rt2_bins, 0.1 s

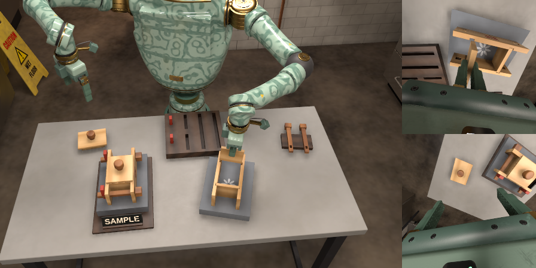R 481 -236 1169, 0 0 -100, 51 86 0, 110. L 504 296 1019, 0 -7 -100, 100 6 0, 9. Base. Camera 1300 371 1968, -66 -15 -74, -23 97 0

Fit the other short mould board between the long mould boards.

0 128 128 128 128 128 128 0 128 128 126 127 127 128 255 128 128 128
